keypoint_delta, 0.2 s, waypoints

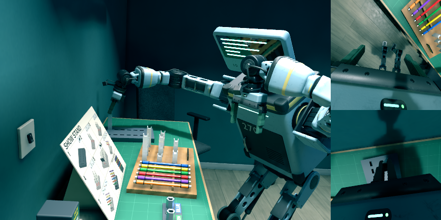R -277 468 1590, -35 94 -4, -10 0 100, 9. L 302 311 993, 0 100 0, -53 0 85, 110. Base. Camera 601, 2 27 96, 100 -6 0

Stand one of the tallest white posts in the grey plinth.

R499501500501500509502500491 L500500500 B500500500
